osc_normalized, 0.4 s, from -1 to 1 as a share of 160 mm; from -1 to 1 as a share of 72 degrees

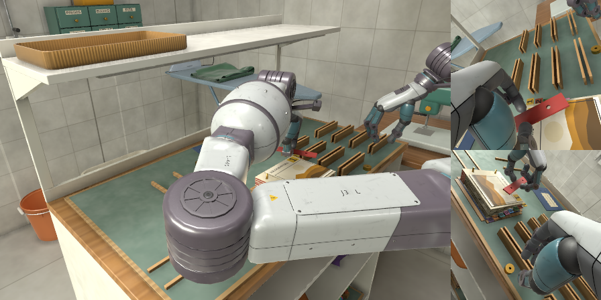R 514 -16 122, 0 0 -100, 63 78 0, 21, tips 21 48 153, 30 90 155, 6 89 155. L 603 272 99, 0 -3 -100, -71 71 -2, 9, tips 24 -37 133, 26 -77 135, 9 -55 81. Base. Camera -109 792 519, 83 -36 -43, -41 -91 -2

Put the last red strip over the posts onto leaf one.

[0.000, 0.000, 0.000, 0.000, 0.000, 0.000, 0.64, 0.000, 0.000, 0.000, 0.000, 0.000, 0.000, 0.000, 0.000, 0.000, -0.333, 0.312, 0.030, -0.009, 0.003, -0.210, 1.00, 0.000, 0.000, 0.000, 0.000, 0.000, 0.000, 0.000, 0.000, 0.000, 0.000, 0.000, 0.000]
